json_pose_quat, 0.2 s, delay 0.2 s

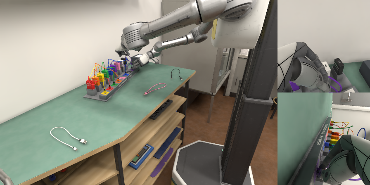R 674 -243 872, 85 12 -52, -7 99 11, 0, tips 17 42 134, 18 59 136, 7 49 67, -11 46 60. L 708 -206 982, -7 -57 -82, -99 12 0, 0, tips 19 -46 123, 20 -56 124, 7 -49 68, -11 -47 60. Base. Camera 151 986 1373, 32 -82 -48, -94 -34 -4
{"right": {"position": [0.674, -0.243, 0.872], "rotation": [0.488, -0.003, 0.871, 0.064], "gripper": 0.000, "thumb": [0.017, 0.042, 0.134], "index": [0.018, 0.059, 0.136], "middle": [0.007, 0.049, 0.067], "ring": [-0.011, 0.046, 0.060]}, "left": {"position": [0.708, -0.206, 0.982], "rotation": [0.227, 0.632, -0.714, 0.200], "gripper": 0.000, "thumb": [0.019, -0.046, 0.123], "index": [0.020, -0.056, 0.124], "middle": [0.007, -0.049, 0.068], "ring": [-0.011, -0.047, 0.060]}, "base": [0.000, 0.000, 0.000]}

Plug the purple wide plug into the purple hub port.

{"right": {"position": [0.675, -0.244, 0.861], "rotation": [0.481, -0.004, 0.874, 0.065], "thumb": [0.021, 0.079, 0.115], "index": [0.026, 0.021, 0.113], "ring": [-0.011, 0.045, 0.061]}, "left": {"position": [0.709, -0.206, 0.980], "thumb": [0.024, -0.080, 0.102], "index": [0.027, -0.027, 0.100], "middle": [0.007, -0.048, 0.067]}}
